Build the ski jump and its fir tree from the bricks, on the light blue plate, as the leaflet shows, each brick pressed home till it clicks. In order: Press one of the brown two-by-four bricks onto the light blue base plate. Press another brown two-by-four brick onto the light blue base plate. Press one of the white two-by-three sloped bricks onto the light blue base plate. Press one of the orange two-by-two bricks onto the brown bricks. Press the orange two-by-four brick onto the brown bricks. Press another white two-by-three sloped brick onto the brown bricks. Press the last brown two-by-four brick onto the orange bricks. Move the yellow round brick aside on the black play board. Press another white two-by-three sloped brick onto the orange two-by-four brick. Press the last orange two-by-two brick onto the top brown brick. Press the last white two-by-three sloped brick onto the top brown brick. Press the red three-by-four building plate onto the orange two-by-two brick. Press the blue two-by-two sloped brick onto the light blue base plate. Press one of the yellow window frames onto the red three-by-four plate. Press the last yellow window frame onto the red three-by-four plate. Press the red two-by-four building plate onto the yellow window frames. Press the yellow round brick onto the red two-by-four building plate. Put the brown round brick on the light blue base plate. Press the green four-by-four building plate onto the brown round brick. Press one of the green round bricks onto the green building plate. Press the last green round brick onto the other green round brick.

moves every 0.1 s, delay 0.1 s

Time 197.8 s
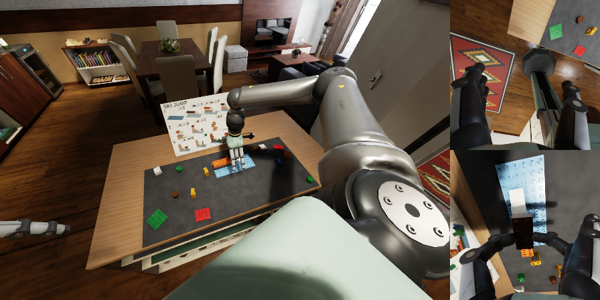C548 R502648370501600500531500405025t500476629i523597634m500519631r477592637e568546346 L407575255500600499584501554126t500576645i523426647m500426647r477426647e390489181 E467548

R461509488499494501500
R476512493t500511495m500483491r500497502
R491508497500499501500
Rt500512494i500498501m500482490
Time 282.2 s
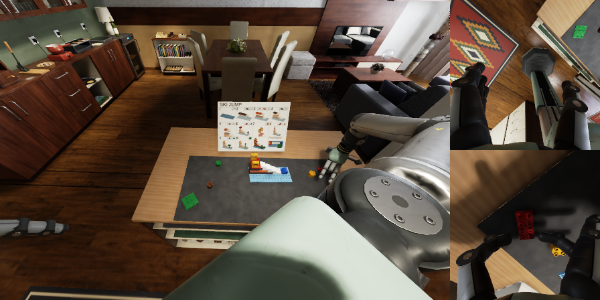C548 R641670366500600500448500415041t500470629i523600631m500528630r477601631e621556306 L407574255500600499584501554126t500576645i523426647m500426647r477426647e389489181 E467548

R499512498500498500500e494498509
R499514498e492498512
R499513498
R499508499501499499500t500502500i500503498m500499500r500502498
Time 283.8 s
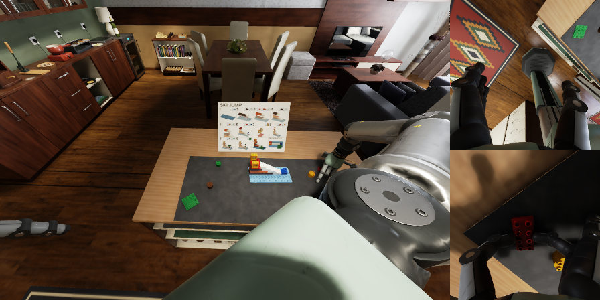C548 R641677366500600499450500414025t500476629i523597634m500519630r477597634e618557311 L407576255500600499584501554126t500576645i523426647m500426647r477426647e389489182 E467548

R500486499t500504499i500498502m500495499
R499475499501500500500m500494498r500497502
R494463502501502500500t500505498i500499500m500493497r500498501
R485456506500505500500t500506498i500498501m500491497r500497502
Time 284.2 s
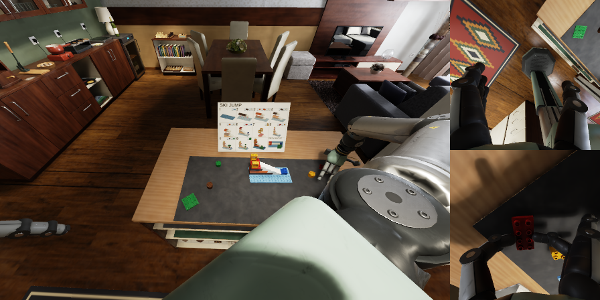C548 R640668366500600500449500414025t500477629i523594637m500519630r477592637e622555305 L407575255500600499584501554126t500576645i523426647m500426647r477426647e389489181 E467548

R471457513500508500500t500506497i500498501m500490496r500495503
R458463520500512500500t500507497r500494504
R450471522499514500500i500501499m500489495r500494504
R446476522499515500500r500494503
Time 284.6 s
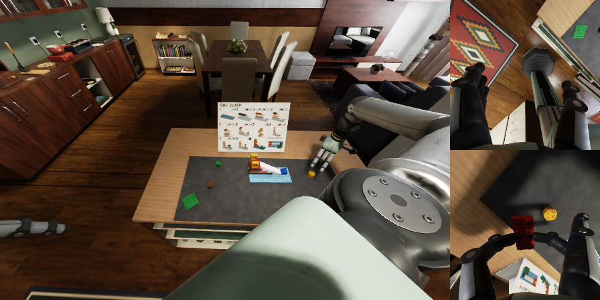C548 R623652374500600501435501424025t500477629i523587641m500519631r477587641e622553305 L407576255500600499584501554126t500576645i523426647m500426647r477426647e389489182 E467548

R444479519499516500500
R444481515499517501500
R441483510500517501500t500508497i500504498r500496502
R440485504500517501500
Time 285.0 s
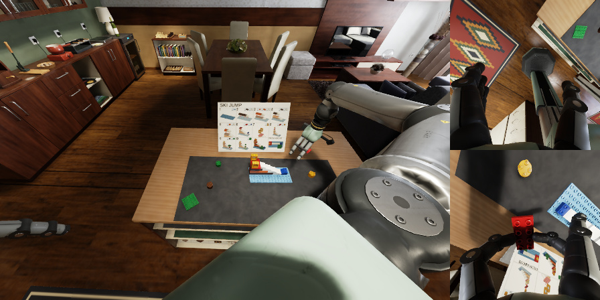C548 R598644382500600501418501442025t500477629i523586642m500519631r477582643e617553313 L407575255500600499584501554126t500576645i523426647m500426647r477426647e389489181 E467548

R440488498499518501500
R439489493499518501500
R440491487499517500500i500499500r500498501
R442493482499517500500
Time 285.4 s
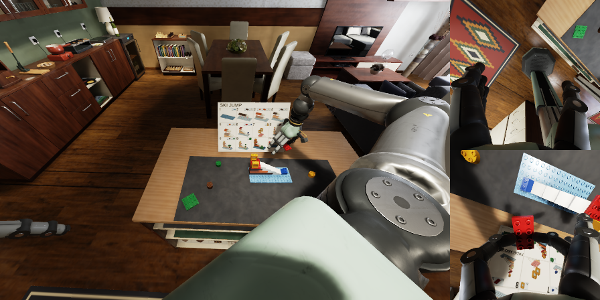C548 R572640380500600500406501466025t500477630i523588640m500519631r477579645e611552320 L407575255500600499584501554126t500576645i523426647m500426647r477426647e389489181 E467548

R442495476499517501500i500498501r500499500e485497515 Le500500502
R444497473499517501500i500495502e484496516
R448499473500516501500
R454504474499514501500i500495502
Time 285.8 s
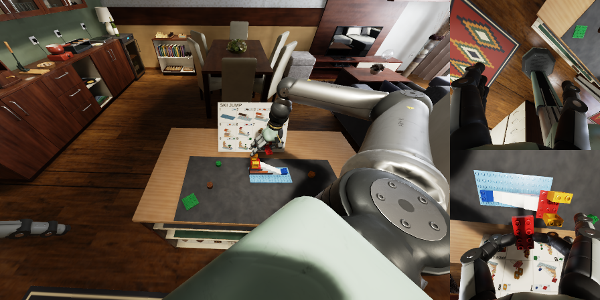C548 R548639370500600501400500490025t500477630i523583643m500519631r477578645e604552327 L407576255500600499584501554126t500576645i523426647m500426647r477426647e389489181 E467548

R468509482499510501500i500495502
R482513489499505500500
R493509495500502500500
hold
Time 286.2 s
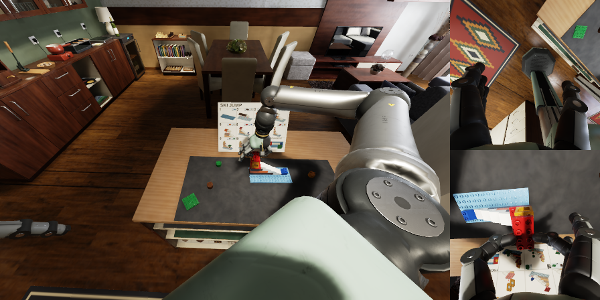C548 R538644364501600500400501500025t500477630i523579644m500519631r477578645e600553331 L407576255500600499584501554126t500576645i523426647m500426647r477426647e389489181 E467548

R501499498500500501500
hold
hold
R499500500501500499500
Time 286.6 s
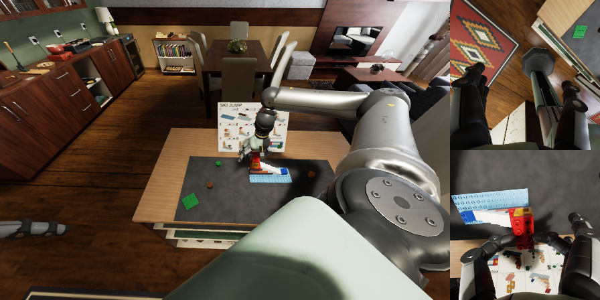C548 R538644364500600500400500500025t500477630i523578644m500519631r477578645e600553331 L407576255500600499584501554126t500576645i523426647m500426647r477426647e389489181 E467548

R499501500
R499502499500500499500
R500502498
R501502497
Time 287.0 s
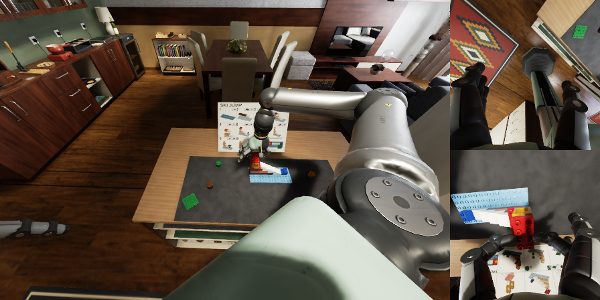C548 R538645365501600500400501500025t500477629i523578644m500519631r477578645e599553331 L407576255500600499584501554126t500576645i523426647m500426647r477426647e389489181 E467548

hold
hold
hold
hold
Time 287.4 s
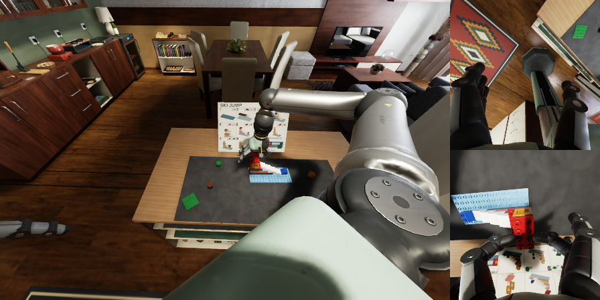C548 R538645364501600500400501500025t500477629i523578644m500520631r477578645e599553331 L407576255500600499584500554126t500576645i523426647m500426647r477426647e389489181 E467548

R500503498t500509496i500501500m500485493r500501499
R500506498t500514492i500503499m500477486r500503499
R500508498t500518489i500502500m500472481r500502499
R500509499t500519489i500499500
Ri500498501r500498501
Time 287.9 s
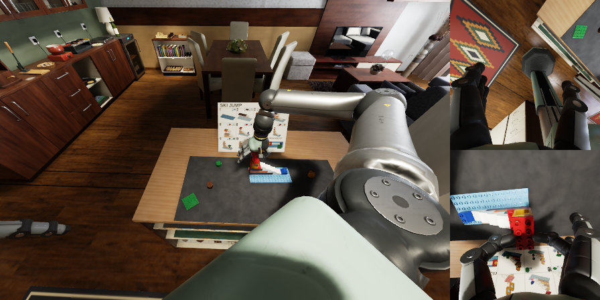C548 R538646365501600501400501500025t500477629i523580644m500520630r477580644e599554332 L407576255500600500584500554126t500576645i523426647m500426647r477426647e389489182 E467548

R501507498i500498501
hold
hold
R501503498
R501500498t500514493i500499500m500477488
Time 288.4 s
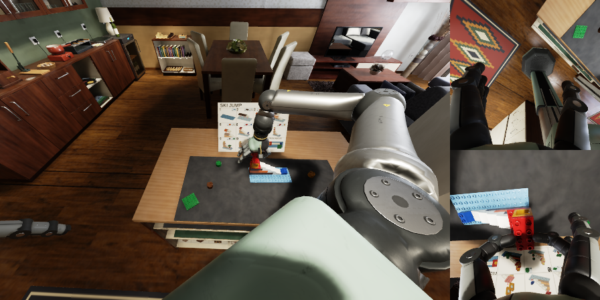C548 R538646365501600501400501500025t500477629i523579645m500520630r477578645e599554332 L407576255500600499584500554126t500576645i523426647m500426647r477426647e389489182 E467548

Rt500505498i500499500m500491497
Rt500500499i500501500m500499500
Rt500499500i500501500m500501500
Rt500499500
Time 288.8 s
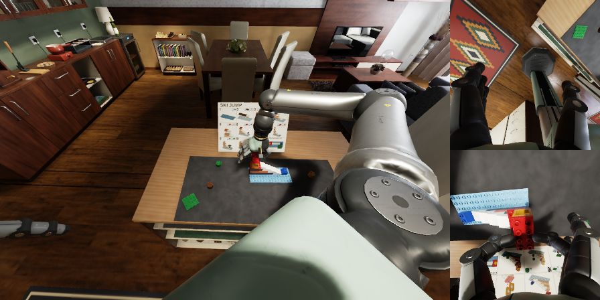C548 R538646364501600500400501500025t500476629i523579645m500519630r477578645e599554331 L407576255500600499584501554126t500576645i523426647m500426647r477426647e389489181 E467548

R500500499t500498500m500502500
Rt500496500m500504500
Rt500493500i500508496m500508500r500508496
Rt500495500i500513492m500506500r500514492
Rt500498500i500517489r500514492
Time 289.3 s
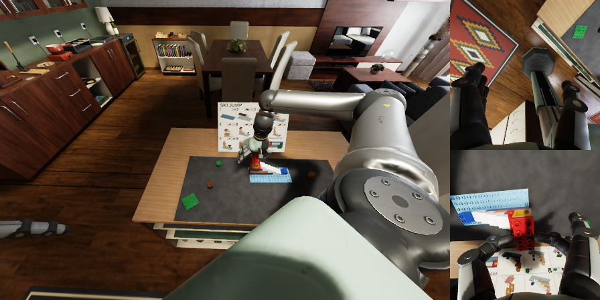C548 R538646364501600500400501500038t500471629i523585642m500526630r477585642e599554331 L407576255500600499584501554126t500576645i523426647m500426647r477426647e389489181 E467548

Ri500515489r500513491
Ri500511492r500511492
R501497499i500507495m500501500r500509493
R502488500t500498500m500503500
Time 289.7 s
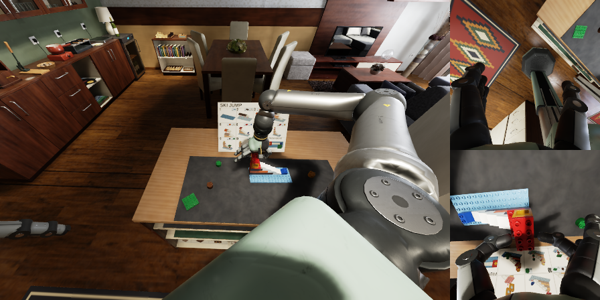C548 R538646364501600500400501500039t500471628i523600631m500527630r477598633e599554331 L407576255500600499584501554126t500576645i523426647m500426647r477426647e389489181 E467548

R506478502501499500500i500501499r500503497e503490498 Le500500501
R520477509501496500500i500501499e511488491
R537481519500493500500t500498501
R551489524499490500500
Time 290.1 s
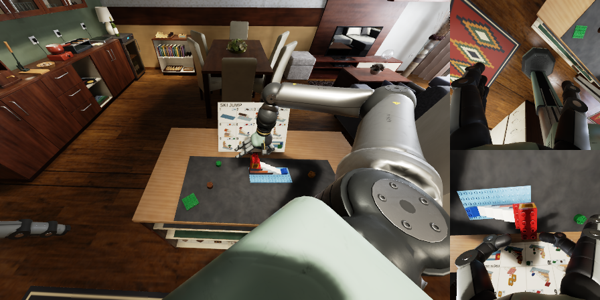C548 R544638368501600501400501496043t500469628i523601631m500530630r477602629e605550327 L407576255500600499584500554126t500576645i523426647m500426647r477426647e389489181 E467548

R557498525500489500500
R559505521501489500500i500502498
R560508515501488499500
R560512504501487499500
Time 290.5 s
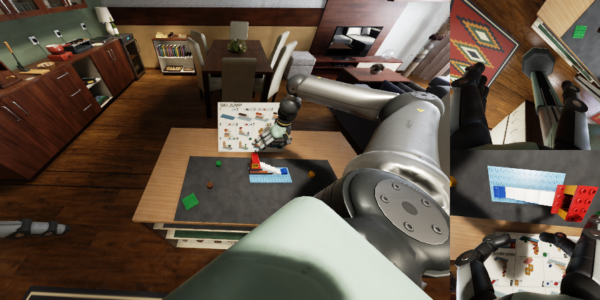C548 R573639378500600500403500477044t500468629i523601631m500530630r477602629e612552319 L407576255500600499584501554126t500576645i523426647m500426647r477426647e389489181 E467548

R559515495501487500500
R559518486501488500500
R555520479501489499500
R551524473501489499500e518504470
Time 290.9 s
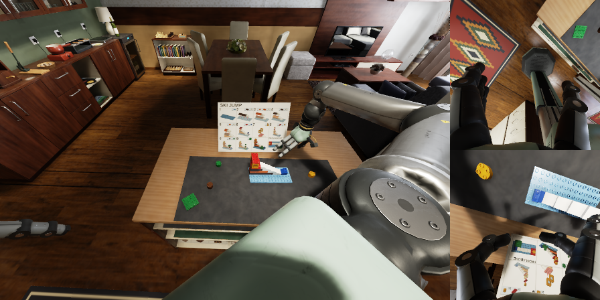C548 R595646375500600500408500461044t500468629i523601631m500530630r477602629e621553307 L407576255500600499584500554126t500576645i523426647m500426647r477426647e389489181 E467548

R547527470500490500500e515506469
R540530471500491500500
R532532475501493500500
R521530482501496500500
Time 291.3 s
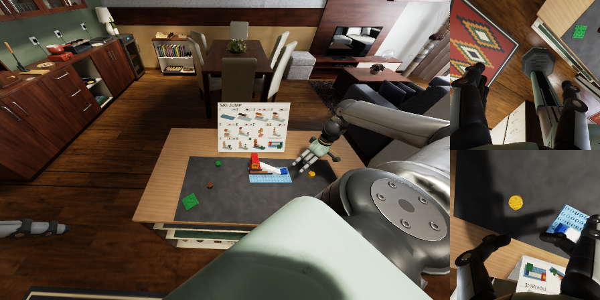C548 R615659363500600500414500448044t500468629i523601631m500530630r477602629e626555297 L407576255500600499584501554126t500576645i523426647m500426647r477426647e388489182 E467548

R512525489500498500500
R504514495
hold
hold
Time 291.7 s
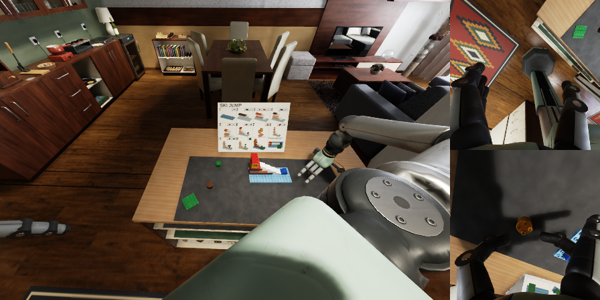C548 R620668359500600499416500446044t500468629i523601631m500530630r477602629e626555297 L407576255500600499584501554126t500576645i523426647m500426647r477426647e388489181 E467548

hold
R500503499
R500509499501499500500
R500513499
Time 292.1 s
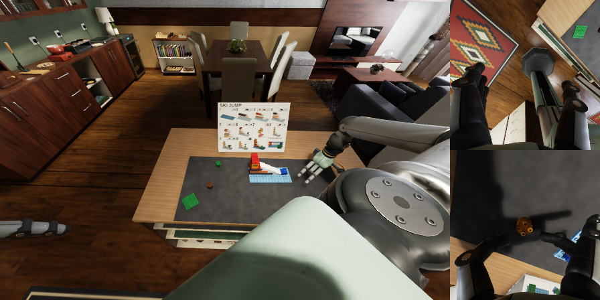C548 R620670359500600500416500445044t500468629i523601631m500530630r477602629e626555298 L407576255500600499584501554126t500576645i523426647m500426647r477426647e389489182 E467548

R500515499t500503500i500502498m500498500
R499513499t500507500m500495500
R499508499t500510500m500492500
R500503499t500512500m500490500
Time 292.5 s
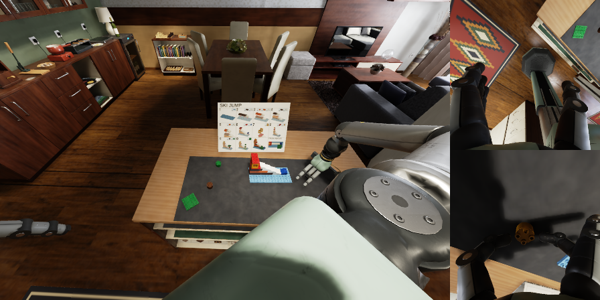C548 R620676359500600500417500445035t500473629i523600632m500526630r477602629e624555301 L407576255500600499584501554126t500576645i523426647m500426647r477426647e389489181 E467548

R500500498t500510499m500489500
Rt500500499m500499500
Rt500501496i500501499m500489494r500499501
Rt500508493i500498501m500479487r500497503
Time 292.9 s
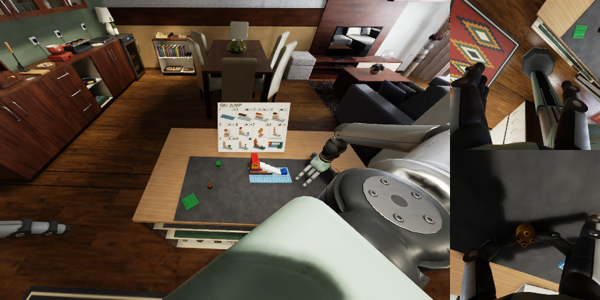C548 R620676359500600501417500445028t500477630i523600632m500523631r477602629e624555301 L407576255500600499584501554126t500576645i523426647m500426647r477426647e389489182 E467548

R499497499t500515491i500495504m500473483r500495504
R499488499t500515492i500494505m500476486r500494505
R497477499t500518492i500496503m500474485r500494505
R488466500500498500500i500497502r500494505e506499486
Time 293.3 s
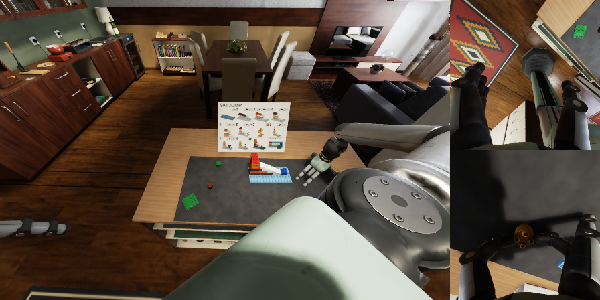C548 R620673359500600500416500445026t500476628i523593638m500520629r477597633e625555298 L407576255500600499584501554126t500576645i523426647m500426647r477426647e389489181 E467548

R477460500500496500500i500497502r500493505e505500488
R464459501500494500500t500517491m500473483r500493504e503500496
R454462502500493499500i500497502r500493504e498499505
R448467502499492499500r500493504e495499511
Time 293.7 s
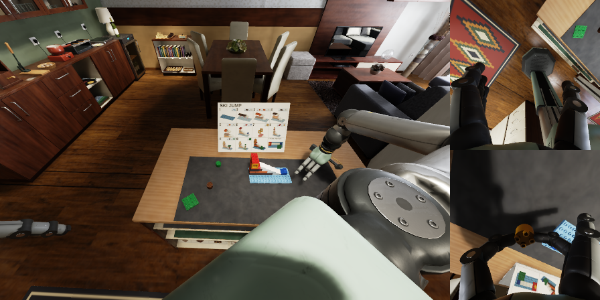C548 R605654360500600501421501438025t500477628i523589640m500520630r477588640e627554295 L407575255500600499584501554126t500576645i523426647m500426647r477426647e389489182 E467548

R446470503500491500500r500493504e492496520
R444476501499490500500r500493503e489496525
R443478502499491500500r500494503
R442482502499491500500
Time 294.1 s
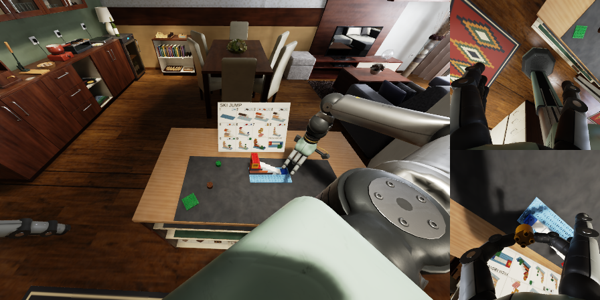C548 R584644361500600501430500429025t500477628i523587641m500520630r477580643e622553305 L407575255500600499584501554126t500576645i523426647m500426647r477426647e389489182 E467548

R441484503500490500500
R439486502500490500500
R440489501500490501500
R444493501499491501500e468493535 Le500500502
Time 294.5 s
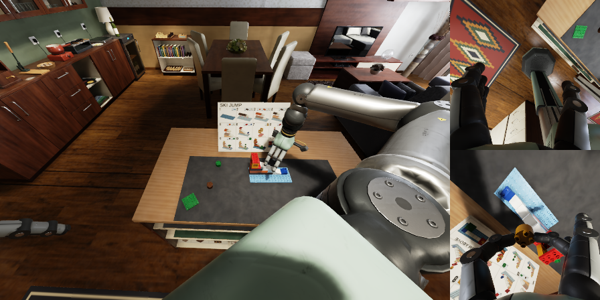C548 R558638363500600500441501420025t500477628i523587641m500520630r477578645e611552320 L407575255500600499584501554126t500576645i523426647m500426647r477426647e389489181 E467548

R451497501499492500500
R466504502500494500500
R480511500
R492507499501499501500
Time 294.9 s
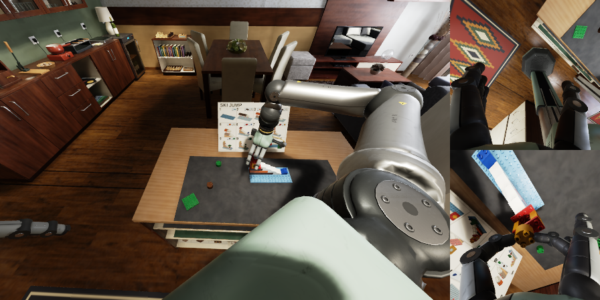C548 R540639364500600499449500414025t500477628i523587641m500520630r477578645e601550330 L407576255500600499584500554126t500576645i523426647m500426647r477426647e389489181 E467548

R498502499
hold
hold
R500500499500499500500
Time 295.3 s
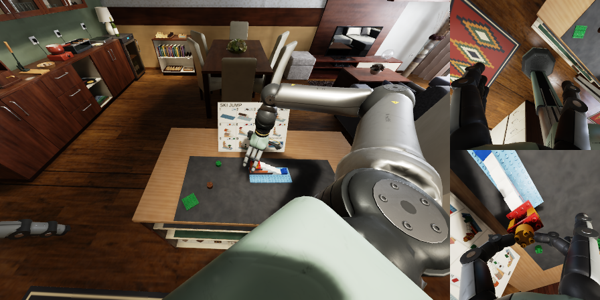C548 R538641364500600500450500413025t500477628i523587641m500520630r477578645e600551330 L407575255500600499584501554126t500576645i523426647m500426647r477426647e389489181 E467548

R499502499
R499503499500499500500
R500502498
R501501498
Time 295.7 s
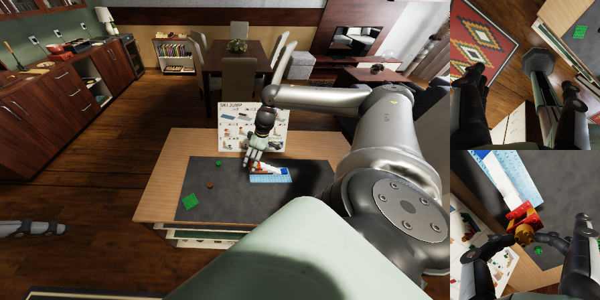C548 R538642364500600500451500413025t500477628i523587641m500520630r477578645e600551331 L407575255500600499584501554126t500576645i523426647m500426647r477426647e389489181 E467548

R501501498500500500500
hold
hold
R501504499
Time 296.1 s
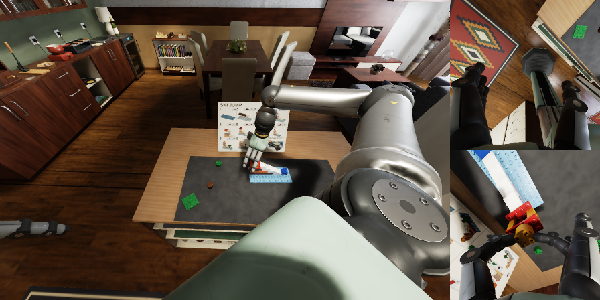C548 R538642364500600500451500413025t500477628i523587641m500520630r477578645e600551331 L407576255500600499584500554126t500576645i523426647m500426647r477426647e389489181 E467548

R501507499
R501509498
R501510498
hold
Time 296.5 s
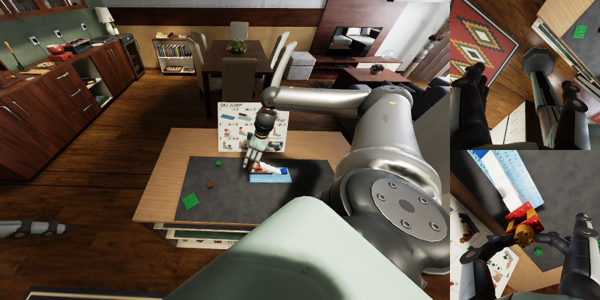C548 R538643365499600500451500413026t500477628i523587641m500520629r477578645e600551331 L407576255500600500584500554126t500576645i523426647m500426647r477426647e389489182 E467548

hold
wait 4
R502504499
R502501499t500513494m500479489
R501500499t500504498m500492497
